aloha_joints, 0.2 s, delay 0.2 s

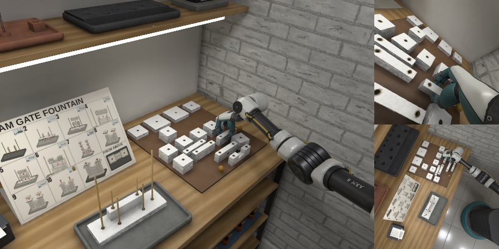R joints 61 51 38 36 -65 -13, 524 -722 842, 0 0 -100, 89 -45 0, 17, tips 15 32 124, 24 63 125, 6 64 125, -10 41 64, -21 39 58. Torso joints 236. Base. Camera 401 302 1575, 22 -80 -56, -95 -31 6
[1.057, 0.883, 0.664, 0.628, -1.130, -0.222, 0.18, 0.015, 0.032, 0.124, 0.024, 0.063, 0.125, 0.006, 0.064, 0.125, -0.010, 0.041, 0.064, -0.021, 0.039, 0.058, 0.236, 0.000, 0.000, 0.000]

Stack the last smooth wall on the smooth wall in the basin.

[1.057, 0.887, 0.683, 0.626, -1.147, -0.212, 0.01, 0.017, 0.049, 0.118, 0.023, 0.052, 0.122, 0.005, 0.055, 0.121, -0.010, 0.041, 0.061, -0.020, 0.039, 0.055, 0.236, 0.000, 0.000, 0.000]
